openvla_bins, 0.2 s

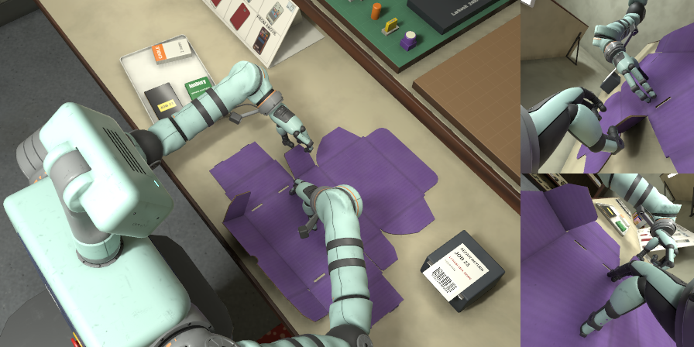R 99 80 1477, -2 49 87, -45 -78 43, 81, tips 13 -11 103, 18 89 104, 3 89 105. L 93 -54 1508, 35 72 60, -68 -25 69, 20, tips 14 -17 89, 13 -63 92, 5 -37 62. Base. Camera 1312, 0 -52 -85

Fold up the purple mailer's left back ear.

128 128 128 128 128 128 228 128 128 128 128 128 128 129 129 127 136 132 115 120 134 124 54 129 128 129 128 128 128 128 128 128 128 128 128
